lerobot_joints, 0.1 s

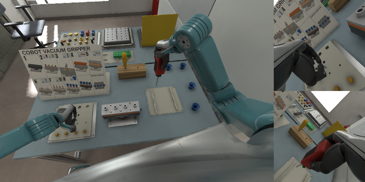R joints 28 28 -16 127 23 -108 32, 439 -238 298, 0 0 -100, 100 -4 0, 35, tips 15 20 124, 24 71 126, 7 71 125. L joints 39 52 -79 111 14 -54 68, 404 210 77, 0 0 -100, -98 17 0, 0, tips 18 -35 106, 19 -54 108, 7 -44 71. Torso joints 508. Base. Head -17 56. Camera 88 -21 673, 53 -17 -83, -30 -96 0
{"right_j1.pos": 28.1, "right_j2.pos": 28.0, "right_j3.pos": -15.9, "right_j4.pos": 127.5, "right_j5.pos": 23.2, "right_j6.pos": -107.9, "right_j7.pos": 31.5, "right_grip.pos": 37, "right_thumb_x.pos": 15.1, "right_thumb_y.pos": 20.4, "right_thumb_z.pos": 124.2, "right_index_x.pos": 23.8, "right_index_y.pos": 70.6, "right_index_z.pos": 125.5, "right_middle_x.pos": 6.8, "right_middle_y.pos": 70.8, "right_middle_z.pos": 125.3, "left_j1.pos": 39.3, "left_j2.pos": 52.3, "left_j3.pos": -78.6, "left_j4.pos": 110.7, "left_j5.pos": 14.0, "left_j6.pos": -53.8, "left_j7.pos": 67.7, "left_grip.pos": 0, "left_thumb_x.pos": 17.6, "left_thumb_y.pos": -35.5, "left_thumb_z.pos": 106.1, "left_index_x.pos": 19.1, "left_index_y.pos": -54.4, "left_index_z.pos": 107.9, "left_middle_x.pos": 6.7, "left_middle_y.pos": -44.0, "left_middle_z.pos": 70.5, "t1.pos": 508.3, "forward.pos": 0.0, "left.pos": 0.0, "turn_left.pos": 0.0, "pan.pos": -17.2, "tilt.pos": 56.0}

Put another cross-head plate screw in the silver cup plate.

{"right_j1.pos": 28.3, "right_j2.pos": 28.0, "right_j3.pos": -15.8, "right_j4.pos": 127.6, "right_j5.pos": 23.3, "right_j6.pos": -108.2, "right_j7.pos": 31.6, "right_grip.pos": 22, "right_thumb_x.pos": 19.2, "right_thumb_y.pos": 60.8, "right_thumb_z.pos": 108.0, "right_index_x.pos": 21.1, "right_index_y.pos": 49.4, "right_index_z.pos": 119.0, "right_middle_x.pos": 5.6, "right_middle_y.pos": 50.0, "right_middle_z.pos": 117.0, "left_j1.pos": 42.8, "left_j2.pos": 48.7, "left_j3.pos": -79.4, "left_j4.pos": 116.9, "left_j5.pos": 15.2, "left_j6.pos": -63.9, "left_j7.pos": 69.4, "left_grip.pos": 0, "left_thumb_x.pos": 18.4, "left_thumb_y.pos": -39.1, "left_thumb_z.pos": 104.4, "left_index_x.pos": 19.8, "left_index_y.pos": -51.2, "left_index_z.pos": 106.7, "left_middle_x.pos": 6.7, "left_middle_y.pos": -43.9, "left_middle_z.pos": 68.2, "t1.pos": 507.9, "forward.pos": 0.0, "left.pos": 0.0, "turn_left.pos": 0.0, "pan.pos": -17.1, "tilt.pos": 55.9}
